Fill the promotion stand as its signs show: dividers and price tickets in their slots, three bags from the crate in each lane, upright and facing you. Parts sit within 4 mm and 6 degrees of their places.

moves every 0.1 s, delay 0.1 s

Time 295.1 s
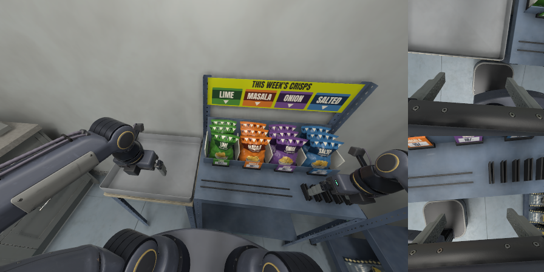C545 R605623297502598518599500488110e576546217 L446616316502598518599500488110e414546236

done
